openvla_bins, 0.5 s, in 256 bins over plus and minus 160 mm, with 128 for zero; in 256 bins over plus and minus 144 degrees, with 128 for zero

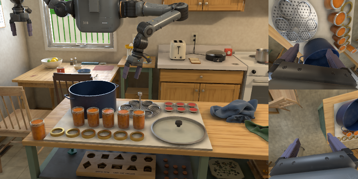R -686 -341 1463, 0 94 34, 99 4 -13, 94. L -22 -78 1430, -28 92 27, -67 2 -74, 94. Base. Camera 665, 0 -94 -34

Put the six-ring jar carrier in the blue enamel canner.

128 128 128 128 128 128 255 151 124 142 130 130 120 255 128 128 128
